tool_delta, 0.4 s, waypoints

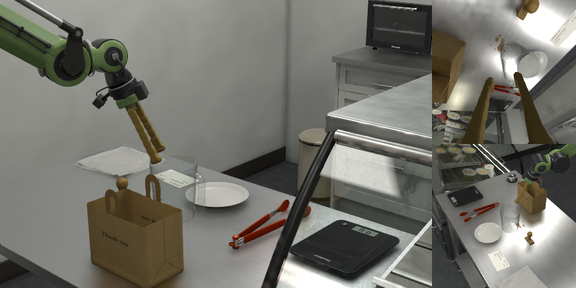R -147 561 1584, 39 92 7, 7 -10 99, 48. Camera 1657, 0 32 95, 100 1 0

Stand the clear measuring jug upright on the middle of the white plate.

R493508517509485490500
